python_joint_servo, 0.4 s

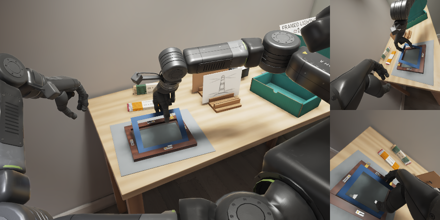R joints 107 1 -95 74 76 -85 85, 544 81 93, -22 4 -98, 96 -19 -22, 60, tips 15 9 124, 24 84 125, 6 84 125, -10 40 66, -21 39 60. L joints 92 62 -59 78 113 -79 -40, 551 344 209, 10 -15 -98, -54 82 -18, 17, tips 15 -31 124, 23 -63 125, 6 -62 125, -10 -40 66, -22 -39 60. Torso joints 211. Base. Camera -43 396 608, 70 -39 -60, -50 -87 -2
right.servo_j([1.859, 0.011, -1.664, 1.283, 1.330, -1.487, 1.486])
right.gripper.move(0.060)
right.move_thumb(0.015, 0.009, 0.124)
right.move_index(0.024, 0.084, 0.125)
right.move_middle(0.006, 0.084, 0.125)
right.move_ring(-0.010, 0.040, 0.066)
right.move_little(-0.021, 0.039, 0.060)
left.servo_j([1.607, 1.089, -1.037, 1.355, 1.968, -1.377, -0.700])
left.gripper.move(0.017)
left.move_thumb(0.015, -0.031, 0.124)
left.move_index(0.023, -0.063, 0.125)
left.move_middle(0.006, -0.062, 0.125)
left.move_ring(-0.010, -0.040, 0.066)
left.move_little(-0.022, -0.039, 0.060)
torso.move(0.211)
base.move(0.000, 0.000, 0.000)

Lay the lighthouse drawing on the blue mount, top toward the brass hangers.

right.servo_j([1.841, 0.004, -1.738, 1.310, 1.256, -1.425, 1.547])
left.servo_j([1.608, 1.089, -1.037, 1.354, 1.968, -1.378, -0.699])
left.move_little(-0.021, -0.039, 0.060)
